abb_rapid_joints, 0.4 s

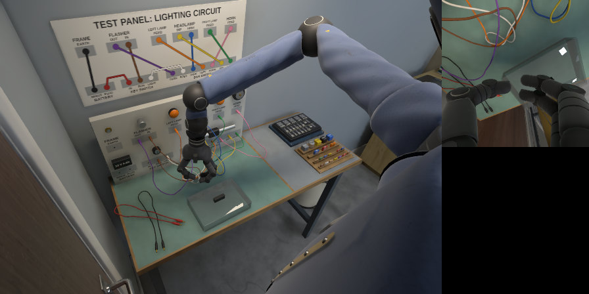R joints 94 32 -114 108 -65 3 -63, 676 -103 125, -9 9 -99, -67 -74 0, 15, tips 0 -19 159, 15 18 160, -15 18 160. Torso joints 876. Base. Camera 110 247 912, 57 -47 -68, -62 -79 3
MoveAbsJ [94.1,32.1,-113.5,108.0,-65.1,3.1,-63.4], vmax, fine, tool0;
g_MoveTo 14.7;
Set_thumb [0.0,-19.1,158.6];
Set_index [15.2,18.4,159.9];
Set_middle [-15.2,17.8,160.2];
Set_torso [876.1];
Set_base [0.0,0.0,0.0];

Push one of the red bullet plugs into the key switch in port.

MoveAbsJ [94.8,19.9,-118.5,106.3,-63.0,-0.2,-98.1], vmax, fine, tool0;
Set_thumb [0.0,-19.9,158.0];
Set_index [15.2,18.1,159.7];
Set_middle [-15.2,18.0,160.3];
